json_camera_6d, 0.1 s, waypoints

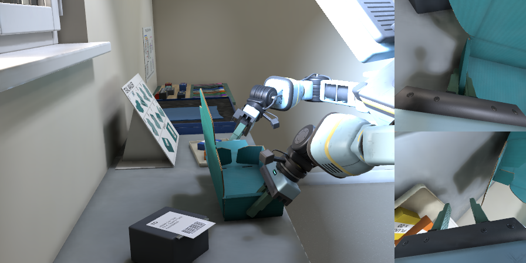R 107 38 1475, -54 75 -38, 9 -40 -91, 45. L 126 181 1096, -62 72 30, -14 -48 86, 8. Base. Camera 1282, -4 -97 -23
{"right": {"position": [0.107, 0.038, 1.475], "rotation": [0.835, 0.530, -0.152, 0.091, -0.404, -0.910], "gripper": 0.045}, "left": {"position": [0.126, 0.181, 1.096], "rotation": [-0.769, -0.496, -0.403, -0.142, -0.482, 0.865], "gripper": 0.008}, "base": [0.000, 0.000, 0.000]}

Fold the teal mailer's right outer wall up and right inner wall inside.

{"right": {"position": [0.107, 0.052, 1.458], "rotation": [0.836, 0.527, -0.152, 0.090, -0.406, -0.909], "gripper": 0.045}, "left": {"position": [0.126, 0.188, 1.097], "rotation": [-0.764, -0.505, -0.401, -0.142, -0.476, 0.868], "gripper": 0.005}, "base": [0.000, 0.000, 0.000]}
